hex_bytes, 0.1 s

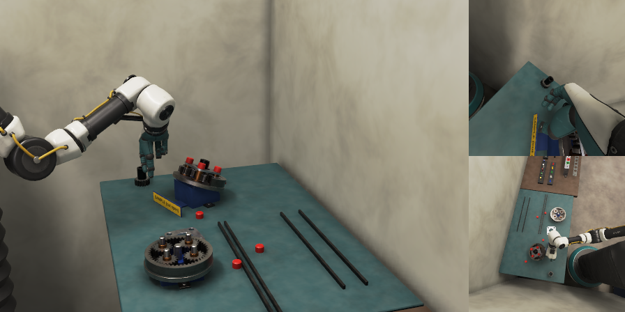R -231 543 1460, 1 100 -5, -27 5 96, 29, tips 15 25 125, 24 69 125, 6 69 126, -10 40 66, -22 39 60. Base. Camera 1491, 0 33 94, 100 1 0

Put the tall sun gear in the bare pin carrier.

8079277FE7C98097F6B1D800800800800800800800800800800800800800800800800800800
